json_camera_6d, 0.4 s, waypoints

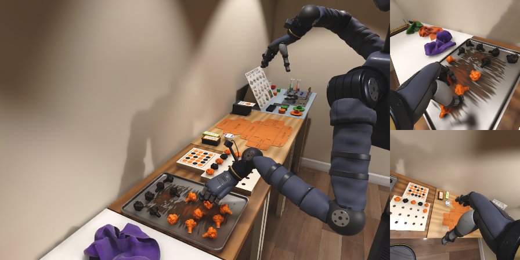R 329 -259 1106, -1 92 39, -66 -30 69, 96, tips 15 -12 123, 21 106 124, 4 106 125, -13 107 122, -28 104 102. L 53 244 987, -24 71 67, 83 -22 52, 30, tips 15 -16 124, 15 -78 125, 6 -44 74, -10 -40 66, -22 -39 60. Base. Camera 673, 1 -92 -40
{"right": {"position": [0.329, -0.259, 1.106], "rotation": [-0.754, 0.255, -0.605, -0.656, -0.301, 0.692], "gripper": 0.096, "thumb": [0.015, -0.012, 0.123], "index": [0.021, 0.106, 0.124], "middle": [0.004, 0.106, 0.125], "ring": [-0.013, 0.107, 0.122], "little": [-0.028, 0.104, 0.102]}, "left": {"position": [0.053, 0.244, 0.987], "rotation": [-0.513, -0.674, 0.532, 0.826, -0.217, 0.521], "gripper": 0.030, "thumb": [0.015, -0.016, 0.124], "index": [0.015, -0.078, 0.125], "middle": [0.006, -0.044, 0.074], "ring": [-0.010, -0.040, 0.066], "little": [-0.022, -0.039, 0.060]}, "base": [0.000, 0.000, 0.000]}

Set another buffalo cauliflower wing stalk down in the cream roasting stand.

{"right": {"position": [0.329, -0.258, 1.107], "rotation": [-0.754, 0.256, -0.605, -0.656, -0.301, 0.692], "gripper": 0.096, "thumb": [0.015, -0.012, 0.123], "index": [0.021, 0.106, 0.124], "middle": [0.004, 0.106, 0.125], "ring": [-0.013, 0.107, 0.122], "little": [-0.028, 0.104, 0.102]}, "left": {"position": [0.053, 0.264, 0.998], "rotation": [-0.513, -0.674, 0.532, 0.826, -0.217, 0.521], "gripper": 0.030, "thumb": [0.015, -0.016, 0.124], "index": [0.015, -0.078, 0.125], "middle": [0.006, -0.044, 0.074], "ring": [-0.010, -0.041, 0.065], "little": [-0.021, -0.039, 0.059]}, "base": [0.000, 0.000, 0.000]}
